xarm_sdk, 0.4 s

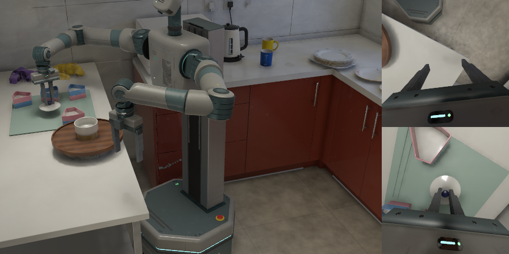R 531 -448 82, 0 1 -100, 100 -7 0, 23. L 544 371 180, 0 0 -100, -26 97 0, 104. Base. Camera 1265 1701 1104, -53 -70 -48, -79 61 0
right.set_servo_cartesian([530.5, -448.4, 81.8, -180.0, -0.3, 86.3])
right.set_gripper_position(154)
left.set_servo_cartesian([543.9, 371.2, 180.4, 179.9, 0.0, -165.1])
left.set_gripper_position(693)
base.move(0.0, 0.0, 0.0)

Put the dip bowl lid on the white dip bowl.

right.set_servo_cartesian([527.2, -341.4, 132.0, -180.0, -0.2, 86.3])
right.set_gripper_position(1)
left.set_servo_cartesian([544.2, 371.9, 180.0, 180.0, -0.1, -165.1])
